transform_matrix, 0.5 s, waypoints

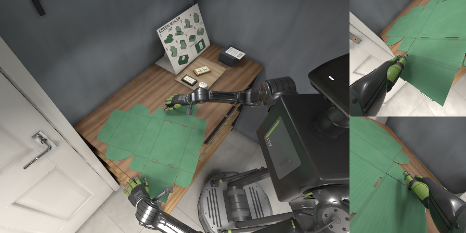R 417 -424 853, 12 -10 -99, 89 -43 15, 0, tips 64 96 80, 23 80 105, 4 86 110, -13 79 106, -31 69 92. L 574 54 848, -8 1 -100, -58 81 6, 30, tips 56 -104 74, 27 -144 95, 2 -153 102, -17 -145 97, -40 -123 85. Base. Camera 457 267 1770, -3 -58 -82, -100 5 0
right matrix: 0.441 0.889 0.121 0.417 0.897 -0.432 -0.097 -0.424 -0.034 0.151 -0.988 0.853; gripper: 0.000; thumb: 0.064 0.096 0.080; index: 0.023 0.080 0.105; middle: 0.004 0.086 0.110; ring: -0.013 0.079 0.106; little: -0.031 0.069 0.092
left matrix: -0.809 -0.582 -0.084 0.574 -0.584 0.811 0.010 0.054 0.062 0.058 -0.996 0.848; gripper: 0.030; thumb: 0.056 -0.104 0.074; index: 0.027 -0.144 0.095; middle: 0.002 -0.153 0.102; ring: -0.017 -0.145 0.097; little: -0.040 -0.123 0.085
base: 0.000 0.000 0.000

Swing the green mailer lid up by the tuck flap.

right matrix: 0.442 0.891 0.108 0.369 0.897 -0.433 -0.090 -0.406 -0.034 0.137 -0.990 0.847; middle: 0.005 0.082 0.111; ring: -0.013 0.078 0.106; little: -0.031 0.069 0.091
left matrix: -0.814 -0.574 -0.089 0.567 -0.577 0.816 0.019 0.049 0.062 0.066 -0.996 0.844; gripper: 0.029; index: 0.029 -0.144 0.094; middle: 0.007 -0.152 0.104
